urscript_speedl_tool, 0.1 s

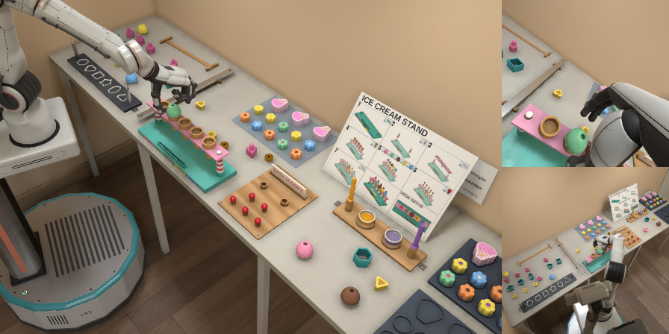R -274 1026 1354, -1 100 3, 75 -1 66, 84, tips 22 14 177, 34 119 178, 9 119 178, -14 57 94, -31 56 83. Base. Camera 1204, 0 70 71, 100 0 0

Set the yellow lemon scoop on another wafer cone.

speedl(in_tool([0.186, 0.086, -0.034, 0.00, 0.00, -0.12]), a=5)
rq_move(98)
set_thumb([0.000, 0.000, 0.000])
set_index([0.000, 0.000, 0.000])
set_middle([0.000, 0.000, 0.000])
set_ring([0.000, 0.000, 0.000])
set_little([0.000, 0.000, 0.000])
set_base([0.000, 0.000, 0.00])
